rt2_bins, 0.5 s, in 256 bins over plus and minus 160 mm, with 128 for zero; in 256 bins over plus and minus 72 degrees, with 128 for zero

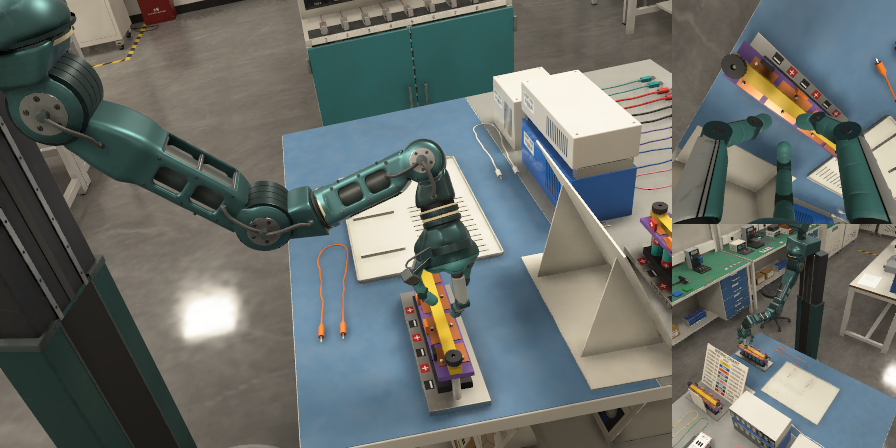R 581 56 155, -4 4 -100, -42 91 5, 35, tips 0 -26 153, 22 13 152, -22 13 152. Base. Camera 644 -725 880, -23 79 -57, 97 16 -18

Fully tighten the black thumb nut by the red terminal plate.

0 109 190 126 128 127 184 194 128 128 128 128 128 128 128 128 128 128 128 128
